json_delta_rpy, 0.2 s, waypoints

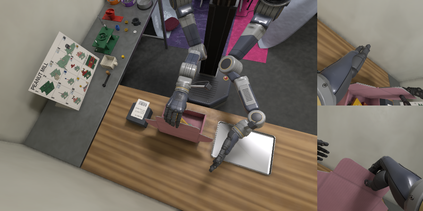R 708 -39 275, 69 0 -72, 72 0 69, 11, tips 15 28 125, 21 55 126, 4 52 126, -12 52 122, -27 63 110. L 750 106 224, 26 -96 -12, -93 -28 22, 30, tips 56 -104 74, 26 -143 96, 4 -154 102, -18 -145 97, -40 -123 85. Base. Camera 886 52 1008, -30 -25 -92, -33 93 -14

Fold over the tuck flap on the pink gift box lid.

{"right": {"position": {"x": -1.8, "y": 0.0, "z": -1.2}, "rotation": {"roll": 0.1, "pitch": -0.2, "yaw": 0.0}, "grip": 0.00, "thumb": {"thumb_x": 2.5, "thumb_y": 23.3, "thumb_z": -7.0}, "index": {"index_x": -1.0, "index_y": -11.2, "index_z": -5.1}, "middle": {"middle_x": 0.0, "middle_y": -2.3, "middle_z": -2.6}, "ring": {"ring_x": 0.0, "ring_y": -3.4, "ring_z": -0.1}, "little": {"little_x": 0.0, "little_y": -1.3, "little_z": 0.0}}, "left": {"position": {"x": 0.1, "y": -0.1, "z": -0.2}, "thumb": {"thumb_x": -0.4, "thumb_y": 0.4, "thumb_z": 0.5}, "index": {"index_x": -0.1, "index_y": 0.0, "index_z": -0.1}, "middle": {"middle_x": -0.1, "middle_y": 0.6, "middle_z": 0.4}, "ring": {"ring_x": 0.2, "ring_y": 0.6, "ring_z": 0.5}, "little": {"little_x": 0.0, "little_y": -0.1, "little_z": -0.1}}, "base": {"forward": 0.0, "left": -0.1, "turn_left": 0.0}}
